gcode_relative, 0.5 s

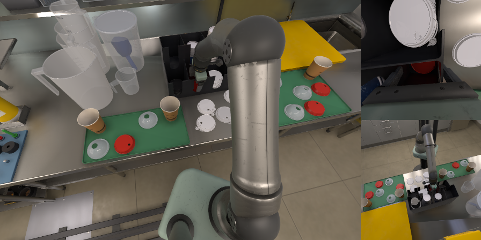R 575 298 67, 19 12 -97, -82 -52 -23, 98. Base. Head 20 60. Camera -5 173 672, 47 17 -87, 35 -94 0

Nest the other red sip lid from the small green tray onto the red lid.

G91 G1 X-12.5 Y-7.5 Z63.9
